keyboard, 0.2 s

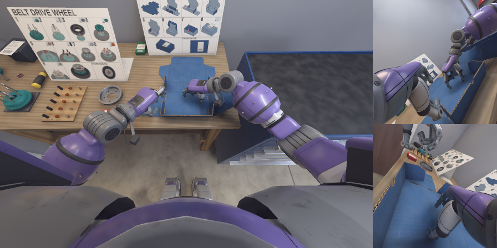R 26 512 370, -17 98 10, -89 -20 42, 37, tips 11 12 123, 15 84 126, 6 43 74, -10 40 66. L -102 420 281, 31 84 44, -48 54 -69, 27, tips 16 -17 106, 16 -76 108, 6 -44 74, -10 -40 66. Base. Head 0 66. Camera 536, 0 91 41, 100 0 0

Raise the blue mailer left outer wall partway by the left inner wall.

R> z10 L> a31 f21 w5 k6 q2 j4 x1
